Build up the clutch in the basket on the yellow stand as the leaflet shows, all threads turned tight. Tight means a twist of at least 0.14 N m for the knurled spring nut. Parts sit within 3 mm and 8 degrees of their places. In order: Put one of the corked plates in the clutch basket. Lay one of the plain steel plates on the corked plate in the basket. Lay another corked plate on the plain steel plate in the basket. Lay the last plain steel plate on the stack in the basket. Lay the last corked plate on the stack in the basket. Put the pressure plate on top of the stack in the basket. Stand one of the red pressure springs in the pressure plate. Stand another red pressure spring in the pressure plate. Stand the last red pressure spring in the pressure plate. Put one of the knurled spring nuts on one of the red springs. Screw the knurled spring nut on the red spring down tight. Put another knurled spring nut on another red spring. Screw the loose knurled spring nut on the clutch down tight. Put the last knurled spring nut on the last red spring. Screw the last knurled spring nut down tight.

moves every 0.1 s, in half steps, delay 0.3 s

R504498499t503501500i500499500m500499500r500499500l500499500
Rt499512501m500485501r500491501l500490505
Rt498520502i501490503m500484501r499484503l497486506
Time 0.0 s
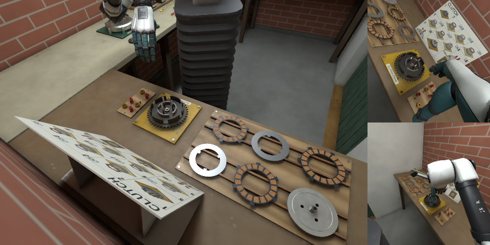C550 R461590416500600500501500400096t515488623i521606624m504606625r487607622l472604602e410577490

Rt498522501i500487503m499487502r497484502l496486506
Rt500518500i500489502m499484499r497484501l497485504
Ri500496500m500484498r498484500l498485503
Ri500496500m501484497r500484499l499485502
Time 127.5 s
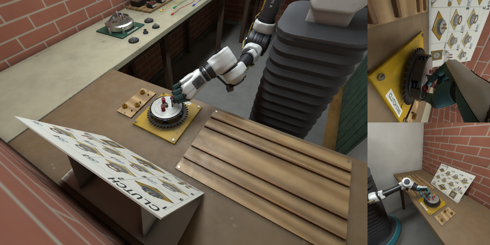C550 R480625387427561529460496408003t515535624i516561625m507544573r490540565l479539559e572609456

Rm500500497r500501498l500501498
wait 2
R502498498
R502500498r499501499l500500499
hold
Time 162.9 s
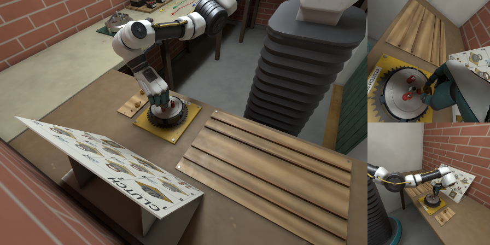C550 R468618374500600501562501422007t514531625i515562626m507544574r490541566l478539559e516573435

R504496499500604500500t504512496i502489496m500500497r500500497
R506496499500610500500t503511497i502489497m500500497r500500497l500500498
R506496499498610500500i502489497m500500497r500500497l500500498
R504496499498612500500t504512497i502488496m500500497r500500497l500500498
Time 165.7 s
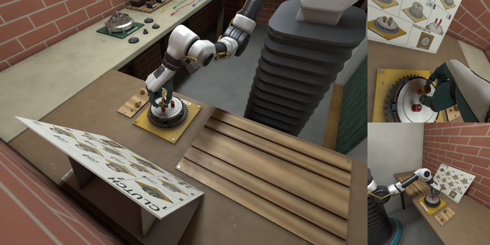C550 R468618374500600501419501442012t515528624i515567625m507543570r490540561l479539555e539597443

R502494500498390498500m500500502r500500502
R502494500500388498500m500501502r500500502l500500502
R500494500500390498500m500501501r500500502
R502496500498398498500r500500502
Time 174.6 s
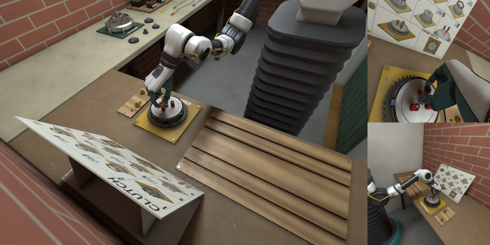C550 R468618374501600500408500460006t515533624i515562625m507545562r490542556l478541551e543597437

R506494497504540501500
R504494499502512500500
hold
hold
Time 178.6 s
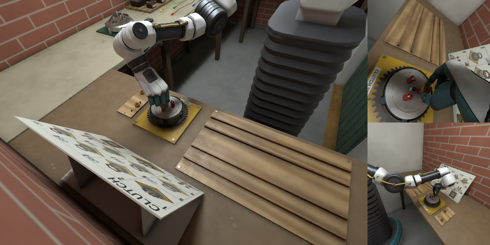C550 R468618374500600501561501420005t513532624i517560624m506544570r490540562l479540556e516574435

R504494499500604500500t507524491i503482493m500500497r500501497l500501498
R504496499500608500500t507520493i503485494m500500497l500501498
R504496499500610500500t506518494i502486495m500500497l500501498
R504494499500610502500t506516495i502488496m500501498r499501499
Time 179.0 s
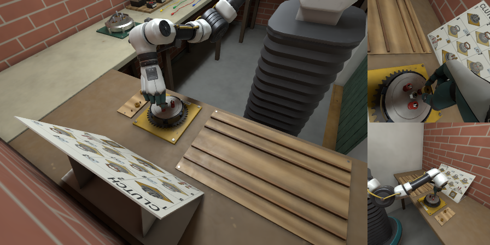C550 R468618374500600501505501400005t512532624i516560624m506544566r491541559l479541553e522587450

R504496499500612502500t506515495i502488496r499501499
R504496499500612502500i502487495m500501499
R504496499500612500500t505516495i502485495r500501499
R504494499502612500500t505518494i503482494
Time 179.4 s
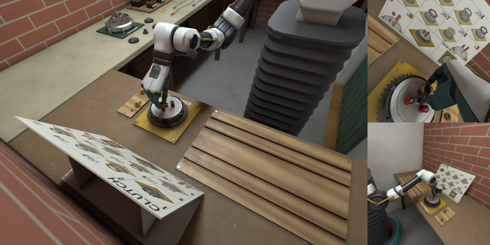C550 R468618374500600500435500424006t514532624i516561625m506544563r490542557l478542551e535596448

R506494499502612500500t505522492i504479492r500501499
R506494499504610499500
R506494499504578499500t504519493i503481492
R504494499502538502500t504518494i501482493
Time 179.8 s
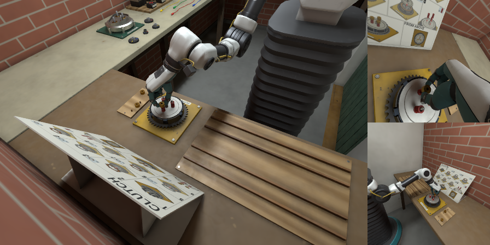C550 R468618374500600499400500490005t515533624i516562625m507545562r490543556l478542551e545596433

R504494499
hold
R504494499502500498500t504517494i503483494
hold
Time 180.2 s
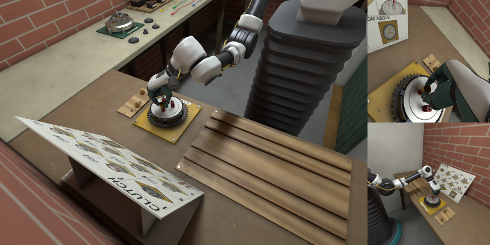C550 R468618374499600500403499525005t515533624i515562625m507545562r490543556l478542551e546592425

hold
R504494499500514500500t502510497i501490497
R504494499500522500500t500502500i500498500
R504494499500508500500t500498500i500502500
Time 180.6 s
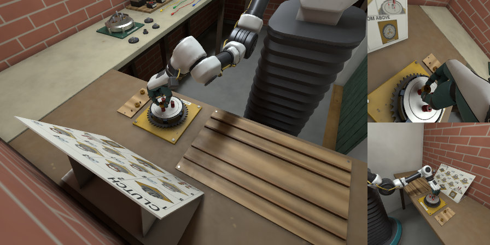C550 R468618374500600500403500525005t515533624i516562625m507545562r490543556l478542551e546592425

R504496501502478500500t500497500i500503500
R505498503502440500500
R503498504500410500500
R502496502500394500500
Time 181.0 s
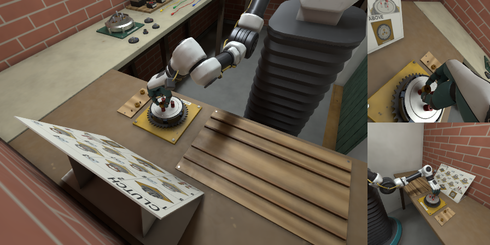C550 R468618374500600500404500527009t515531624i515565625m507545562r490543556l478542551e546592424

R502496502500388500500
R502496500500388500500t500498500i500499500m500499504r500499504l500498502
R502496500500390500500m500499506l501497503
R504496499500388498500t500498500m500499509r500497504l501498505
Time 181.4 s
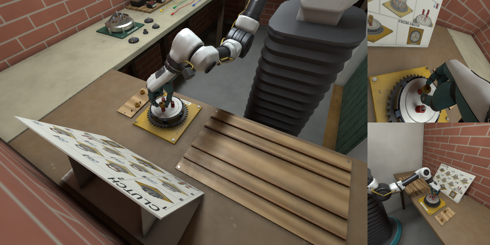C550 R468618374500600501408500461011t515530624i515566625m507545562r490543556l478542551e542597438

R504496501500388498500i500501500r500499505
R502496502498390498500m500500505r500499505
R502496500498390498500r500500504l500500502
R502496500500392498500m500500502
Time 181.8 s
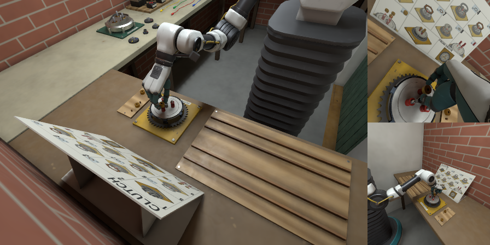C550 R469618374499600502460501408012t515528624i515566625m507543571r490540561l479539556e530593451

R502494500500394498500i500499500r500500502l500500502
R502494500500408498500
R502494500500422498500l500500502
R502496502500430500500
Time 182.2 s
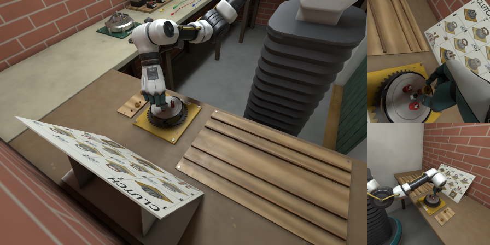C550 R468618374499600501532501405012t515528624i515567625m507543574r490540565l479539558e519582444

R505496503500448500500
R506494501500472500500
hold
hold
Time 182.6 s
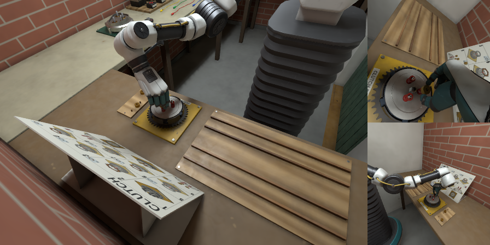C550 R468618374500600500572500431012t515528624i515566625m507543574r490540566l478539560e515568430

hold
Rt500504500i500495500
hold
R504496501t500502500
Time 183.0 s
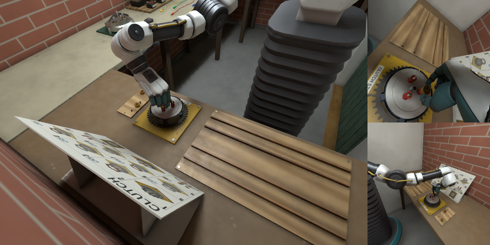C550 R468618374500600500575500434012t515527624i515566625m507543574r490540566l478539560e515566428

Rt501508498i501494498m500500499r500500499l501500499
Rt502518494i503484494m500500497r500500497l501500497
Rt503526490i504477490
R504496501500512502500t503526490i504477490m500500497r500500497l501500497
R504496499500536502500t502519493i503483493m500500497r500500497l501500497
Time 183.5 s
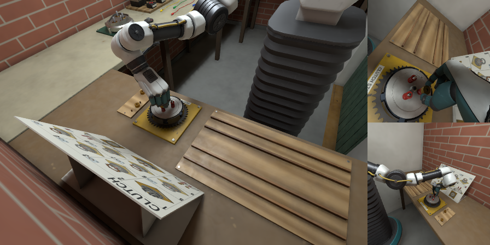C550 R468618374500600501575500434007t515530624i516561625m507543573r490540565l479539559e515567428

R504496501500556500500t501511497i502491497m500500497r500500497
R504494501498568500500m500500497r500500497l500500498
R504496501498582500500t501511497m500500497r500500497l500500498
R504496501498596500500t502511497m500500497l500501498
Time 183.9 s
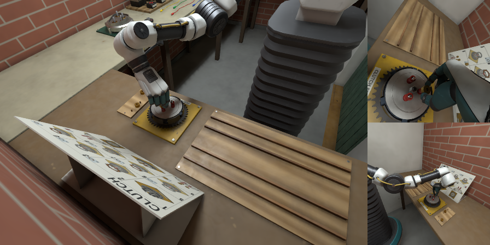C550 R468618374500600501559501420007t515530624i516561625m507544569r490540561l479539555e516574436

R504496501500606500500
R504496499500610500500t503515495i501487495m500500497r500501498l500501499
R504496499500612500500t504518494i502482493m500501498l500501499
R504496499500612502500t504522492i503479491
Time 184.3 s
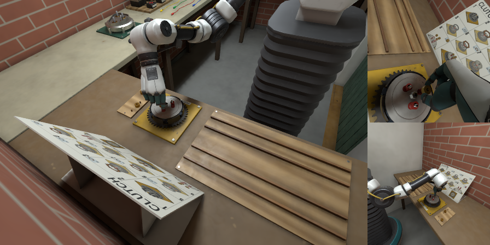C550 R468618374500600501502501400007t514531624i517562625m507544565r491540558l479540553e523587450

R502494500500612502500t505525490i505475489m500501499r499501499l500501499
R502494502500612502500t504528488i505472487
R502494502500614500500t505529488i506471486r499502499
R502494502502612500500t504527488i506472486
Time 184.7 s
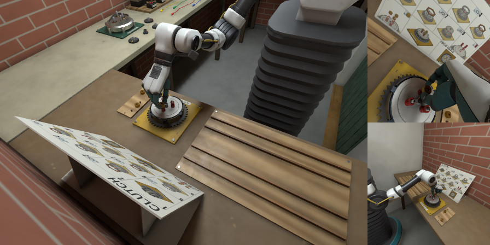C550 R468618374500600500433500426005t515532623i515561624m507545563r490541557l479541551e536596447

R502494502504612499500t504526489i505473487
R505494503504606501500t503524490i505475489
R505494503502572502500t502522491i505476490
R507494503t501521492i504478491
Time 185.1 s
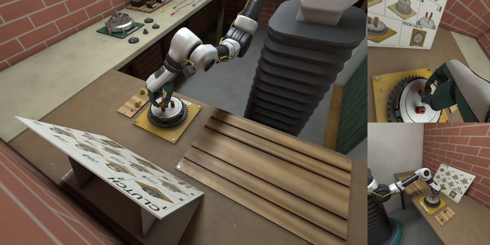C550 R468618373501600499400501493005t516533623i516561624m507545563r490542556l478542551e545596432

Rt501520492
Rt501519493i504479492
Rt501518494i504480492
R504496501500500500500t500517494
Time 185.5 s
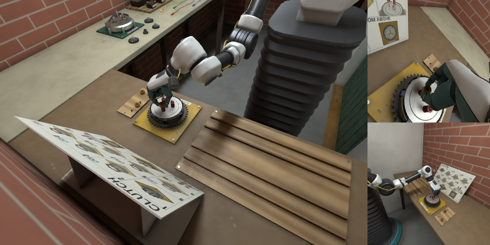C550 R468618374499600499403499525005t517533623i515562625m507545563r490542556l478542551e546592425

Ri503479491
hold
hold
R502496500500500500500
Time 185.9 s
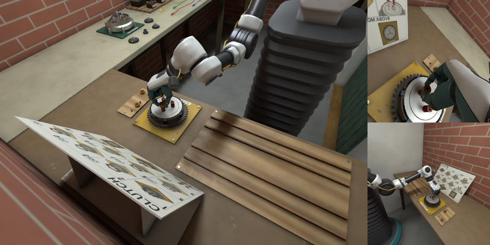C550 R468618374499600498403499525005t516533623i518562625m507545563r490542556l478542551e546593425

hold
hold
Rt503518493
R504496501502502500500t502513496i500485495
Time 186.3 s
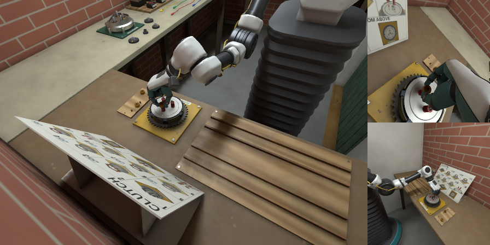C550 R468618374499600498403499525005t515533623i519561625m507545563r490542556l478542551e546592425

R504496501504514497500t501504499i500496499
R505494503504522497500t500499500i501501500
R505496503502506500500t500498500i501501500
R504496501500476500500
R504496501500436500500
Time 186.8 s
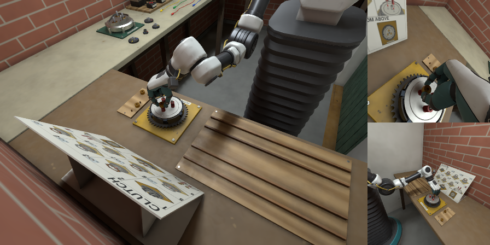C550 R468618374500600500405500530006t515532624i518562625m507545563r490542556l478542551e545591423

R505496503500406500500
R504496501500392500500i500499499
R502496500500390500500
R502496500498390500500i500498499
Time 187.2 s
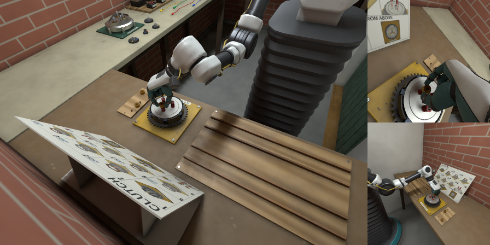C550 R468618374500600500400500506009t515531624i519564625m507545563r490542556l478542551e545595431

R504496499498390500500
R504496499500388500500i500498500
R504496499500388500500t500502500i497501500m499499511r500498510l501498508
R502496502500390498500t500506499i497497499m499499509r500498507l501498506
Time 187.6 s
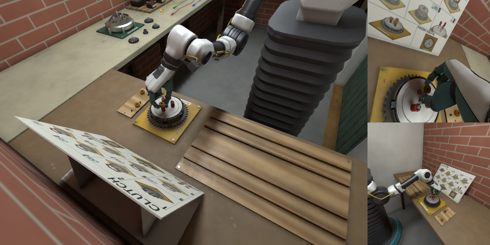C550 R468619374500600501423500436009t515530624i519564625m507545563r490542556l478542551e536597447

R502496502500390498500t500507499i498496499m500500503r500500502l500499502
R500494500500390498500t500505499i500497499m500500497r500500497
R500494498498396498500t499501500i500499500r500500497
R500494498498408498500t498500500i500501500r500501499
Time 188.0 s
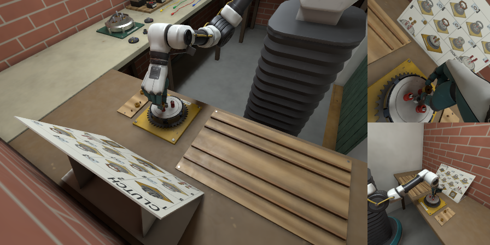C550 R469619374499600501489501401006t516532624i516563624m506544571r490540563l479540557e523588450

R502494498500424500500t496500500i499502501r500501500
R502496498502432500500t496500500m500500502r500500502l501500501
R504494499502450500500t498500500i500502501l501500502
R506494499500474498500i500501500m500500503r500499502
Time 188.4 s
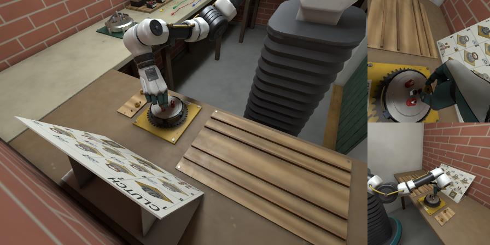C550 R468619374499600500554500416007t518531624i516563624m506543568r490541560l478540555e517575437

Rt500497500m500500505r500499505l500499504
Rt500497500r500499503l500499503
Rt500497500m500500502r500500502l500500502
Rt500499500m500501501r500500501l500500501
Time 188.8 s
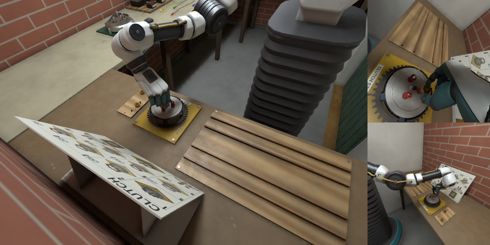C550 R468619374500600499575500434010t515530624i516566625m506543570r490541562l479540556e515567429

hold
R504496501
hold
hold
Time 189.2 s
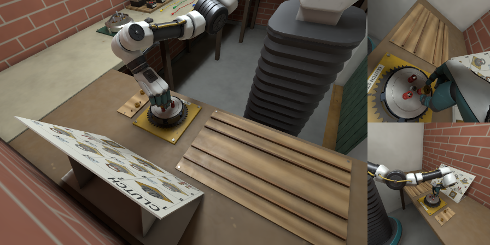C550 R468618374500600500575500434013t515527624i515566625m506544574r490540566l478539560e515567429

Rt500502500
Rt500506500i500496500
hold
Rt500501500i500496500
R506496501t500504499i500497499
Rt501512497i501490497m500500497r500500497l501501498
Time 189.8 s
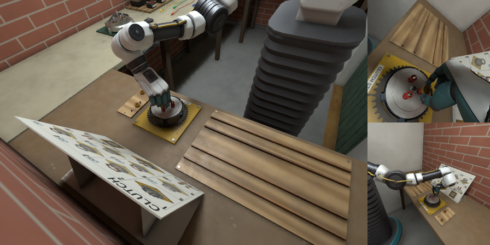C550 R468618374500600500575500434009t515530625i516563625m506544574r490540566l478539560e515567429

Rt501517494i502486495
R504496499500516500500t502518494m500500497r500500497l501501497
R504496499500540500500i502487495m500500497r500500497
R504496501500560502500t503518494i503486495m500500497r500500497l500500498
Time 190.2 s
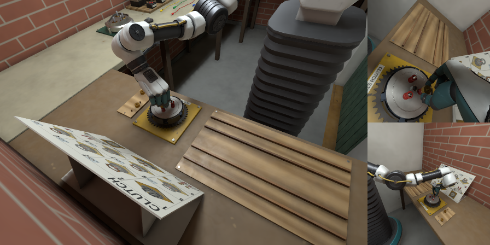C550 R468619374500600500575500434006t515531624i516561625m506544572r490540564l479539558e515567429

R504496501500572500500t503523492i503482493m500500497r500500497l500500498
R506496501500586500500t503523491i503481492m500500497r500500497l500500498
R506496501500600500500i503480492m500500497l500501498
R506496499498608500500i504481492m500500497r500501497l500501498
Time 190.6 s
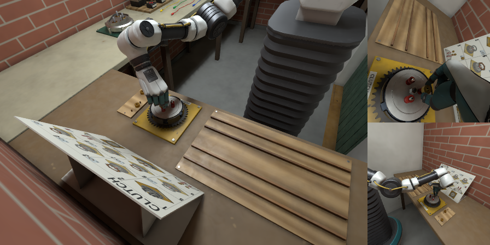C550 R468619374499600501547501412006t514532624i516561625m507544568r490540561l479540555e518578440

R504496499498610500500t505522492m500500497l500501498
R504496499498610500500t505521492i503481492m500500497l500501498
R504496499500612502500
R504496499500612502500t507522492i501479492m500501499r500501499l500501499
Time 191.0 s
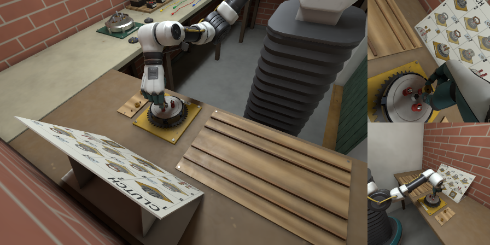C550 R468619374500600500479500402005t512533623i518561625m507544565r490541558l478541553e526591452

R504494499502612502500
R504496499502614500500
R504496499502612500500t505519493i504480492r499502499
R504496499502612500500t504517494i503482493
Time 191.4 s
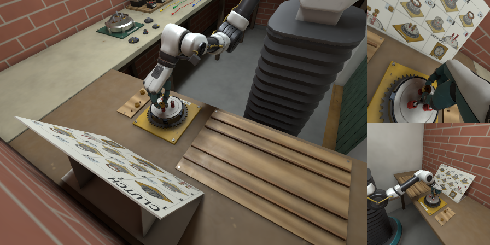C550 R468619374500600499417500444005t515534624i515562625m507545563r490541556l478542551e540598443

R504494499502598502500t503516494
R504494499502562502500i502483494
Rt502517494i503481493
Rt502518493i504479492
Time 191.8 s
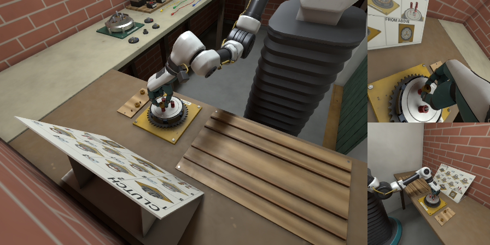C550 R468619374500600499401500514005t516534624i515563625m507545563r490543556l478542551e546594427

hold
Rt501517494i503481493
R504494499502510500500t500508498i500491498
R504494499502522500500t500499500i499500500
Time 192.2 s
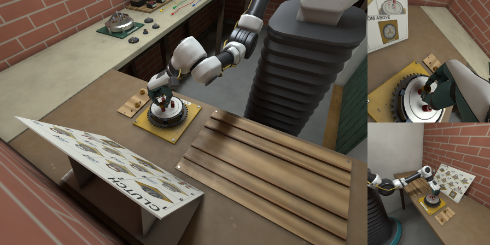C550 R468619374500600500403500524005t517534624i516562625m507545563r490543556l478542551e546592425

R504494499500514500500t500497500i500502500
R504496501500490500500i500502500
R502498502500450500500
R503498504500416498500
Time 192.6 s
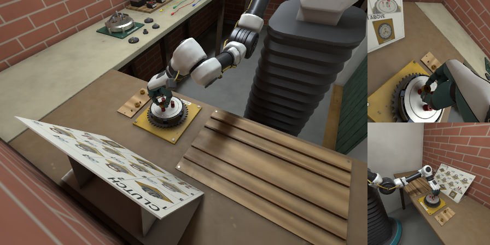C550 R468618374500600500406500533008t516532624i515565625m507545563r490543556l478542551e546591423

R502496502500396500500i500499499
R502496502500390500500
R502496500500388500500
R502496500500390500500
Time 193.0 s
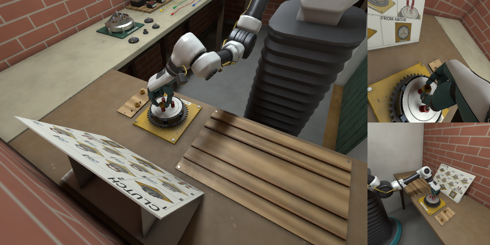C550 R469619374500600500401500486010t516531624i515566625m507545563r490543556l478542551e545596433

R504496499498390500500
R504496501498390498500t500499500
R502496502500390498500i500499500
R502494500500388498500t500498500m500499503r500499502l500499501
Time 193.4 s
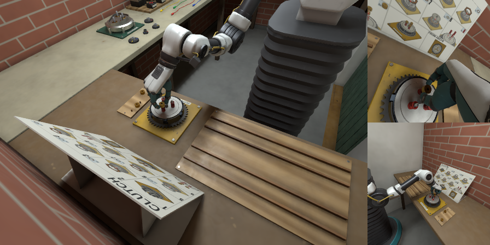C550 R468619374499600501439501421010t516531624i515565625m507545563r490543556l478542551e534596448

R502496500500390498500t499498501i500500501r501496503l501497503
R502496500500394498500i500501501m500499507r500499505l500499503
R502496500500404498500m500500504r500499504l501499505
R502494500498418498500t499499500m500498505r500501505l501499504
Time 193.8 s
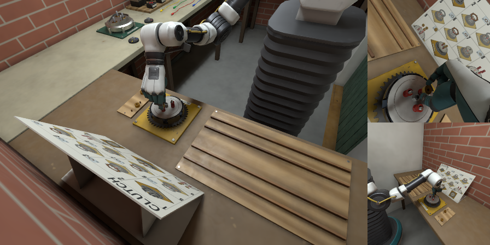C550 R469619374500600501510501401011t516529624i515565625m507544565r490541557l478541552e522586449

R502494502500430500500m500499504r500499505l500500503
R503494504500440500500l500500502
R506494501500464500500r500500502l500500502
Rm499501502r500500501
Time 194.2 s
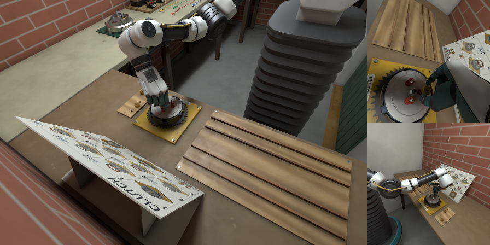C550 R468619374500600500563500423012t515527625i515566626m507542571r490541563l478540557e516573434

hold
hold
Rt500505500i500495500
hold
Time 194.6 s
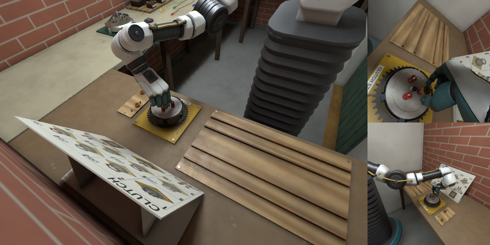C550 R468619374500600500575500434013t515527624i515566626m506543573r490540566l478539559e515567428

Rt500503499i500497499
Rt501510497i501491497m500500499r500500499l501500499
Rt501515495i502486495m500500497r500500497l501500497
Rt502519494i503483494
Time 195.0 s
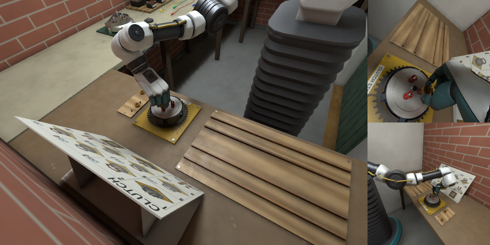C550 R468619374500600501575500434008t515530624i515562625m506543574r490540566l478539559e515567428

R504494501500506502500t502526490i504477490m500500497r500500497
R504496501500530502500i504477490m500500497r500500497l501500498
R504496501500552500500m500500497l501501498
R504494501498564500500t502517495i502486495m500500497r500500497l500500498
R504494501498576500500t504511497i502491497m500500497r500500497l500500498
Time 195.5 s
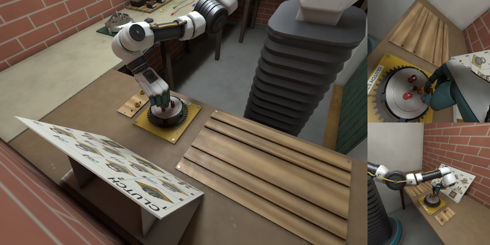C550 R468619374500600501569501428006t515531624i516560624m506544570r490540562l479540556e516570431

R504496499500592500500t505510498i501492498m500500497l500500498
R504496499500604500500m500500497r500501498l500501498
R504496499500608500500t504512497i501489497m500500497r500501498l500501498
R504496501500610500500t504514496i502488496m500501498
